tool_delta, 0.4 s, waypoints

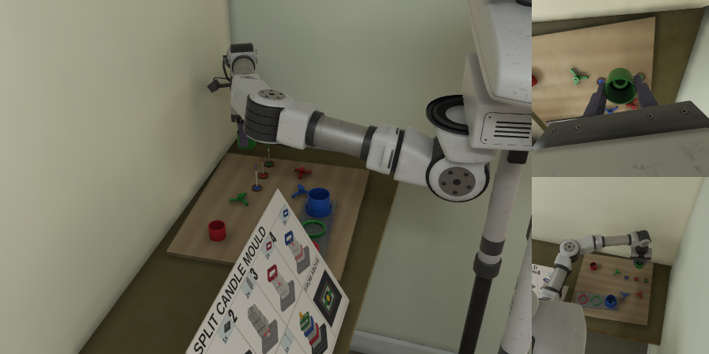R -83 859 1439, -1 100 0, 18 0 98, 47. Base. Camera 988, -2 57 82, 100 4 0

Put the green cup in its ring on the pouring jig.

R437427496500499502496 B500500500
